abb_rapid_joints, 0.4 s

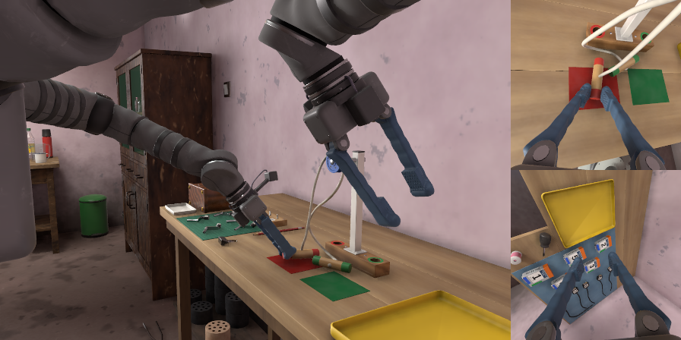R joints 112 48 -108 128 -148 116 144, 502 -266 247, 43 -34 -84, 85 -16 50, 50. L joints 81 40 -107 93 -135 40 -137, 664 134 33, 53 -33 -78, -38 -92 14, 20. Camera 49 -542 358, 61 78 -14, 79 -61 0
T_ROB_R: MoveAbsJ [112.3,48.4,-108.3,128.3,-147.6,116.1,143.9], vmax, fine, tool0;
T_ROB_R: g_MoveTo 50.0;
T_ROB_L: MoveAbsJ [80.8,39.7,-107.1,92.8,-135.3,39.8,-136.7], vmax, fine, tool0;
T_ROB_L: g_MoveTo 20.1;

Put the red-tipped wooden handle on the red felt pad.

T_ROB_R: MoveAbsJ [112.3,48.3,-108.3,128.3,-147.6,116.2,143.9], vmax, fine, tool0;
T_ROB_L: MoveAbsJ [83.1,43.7,-111.3,91.1,-113.0,27.7,-160.8], vmax, fine, tool0;
T_ROB_L: g_MoveTo 0.3;
